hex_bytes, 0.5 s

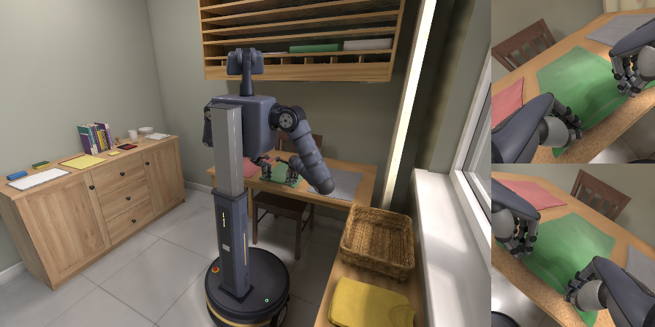R 242 725 1407, -21 98 5, 34 3 94, 0, tips 16 37 126, 22 52 126, 3 51 126, -13 48 121, -28 49 110. L 127 725 1478, 14 98 -16, -64 -3 -77, 1, tips 16 -37 126, 23 -52 126, 4 -52 126, -13 -48 122, -27 -49 109. Base. Camera 788, -1 39 92, 100 3 0

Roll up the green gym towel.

82C7CD7578AF815828FFF80080080080080080080080080080080080080080080082D83575975982C7E0FFF800800800800800800800800800800800800800800800800800800
